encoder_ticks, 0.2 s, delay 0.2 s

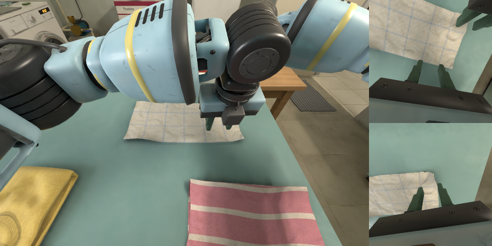R joints 136 26 -93 77 -80 92 43, 611 -146 846, -3 3 -100, 14 -99 -4, 35. L joints 132 -1 -81 91 83 -99 94, 485 -85 869, 22 1 -98, 7 -100 1, 40. Torso joints 250. Base. Head 0 48. Camera 239 0 1148, 67 0 -74, 0 -100 0
3593,2343,986,2919,1143,3097,2533,35,3547,2040,1126,3078,2989,918,3116,40,250,0,0,2048,2048,2595

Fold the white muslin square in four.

3589,2355,982,2947,1143,3087,2636,35,3537,1959,1107,2997,2965,932,3085,37,250,0,0,2048,2048,2595
